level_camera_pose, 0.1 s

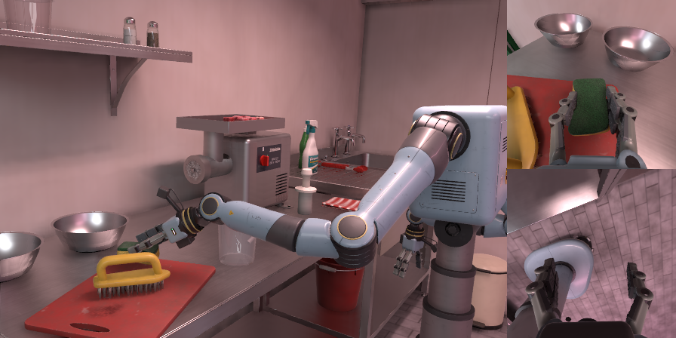R 602 655 1602, -1 100 7, 78 -3 62, 104. L -270 397 1070, -85 50 17, 18 -1 98, 49. Camera 1311, 1 18 98, 100 -4 0
R651664650499600507578497562104 L433599518415550517518499598049

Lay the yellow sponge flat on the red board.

R650664650 L433605517415550516519500598047
